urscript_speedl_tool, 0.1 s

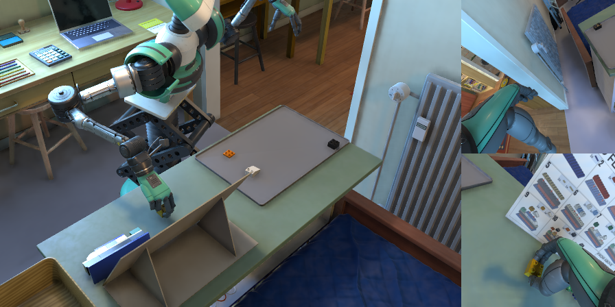R -199 1083 1028, -1 100 1, 69 1 -72, 25, tips 15 26 124, 23 67 125, 6 67 125, -10 42 56, -22 42 51. L 245 905 1932, 0 100 0, -92 0 38, 96, tips 15 12 123, 21 -106 124, 4 -106 125, -13 -107 122, -28 -104 102. Base. Camera 1115, 1 64 77, 100 -1 0

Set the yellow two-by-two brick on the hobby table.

speedl(in_tool([0.000, -0.002, 0.016, 0.00, 0.00, 0.00]), a=5) # right
rq_move(227) # right
set_thumb([0.000, 0.000, 0.000]) # right
set_index([0.000, 0.000, 0.000]) # right
set_middle([0.000, 0.000, 0.000]) # right
set_ring([0.000, 0.000, 0.000]) # right
set_little([0.000, 0.000, 0.000]) # right
speedl(in_tool([0.000, 0.000, 0.000, 0.00, 0.00, 0.00]), a=5) # left
rq_move(0) # left
set_thumb([0.000, 0.000, 0.000]) # left
set_index([0.000, 0.000, 0.000]) # left
set_middle([0.000, 0.000, 0.000]) # left
set_ring([0.000, 0.000, 0.000]) # left
set_little([0.000, 0.000, 0.000]) # left
set_base([0.000, 0.000, 0.00])
